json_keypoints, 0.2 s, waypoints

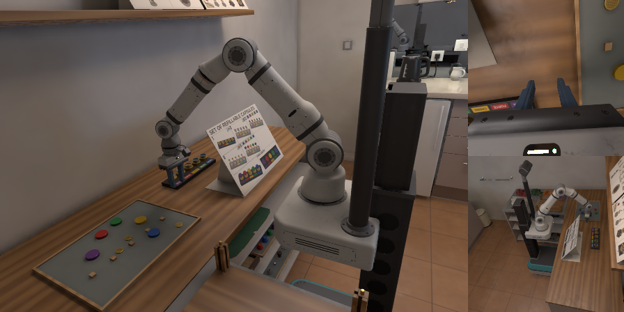R 586 138 85, 0 0 -100, 12 99 0, 39. Base. Camera -134 900 625, 47 -79 -40, -87 -48 -8
{"arm": {"points": [586.0, 137.7, 204.7, 582.3, 108.1, 84.8, 589.2, 167.0, 84.7]}, "base": [0.0, 0.0, 0.000]}

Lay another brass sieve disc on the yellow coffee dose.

{"arm": {"points": [496.4, 259.0, 204.7, 492.5, 230.0, 84.6, 499.5, 288.8, 84.8]}}
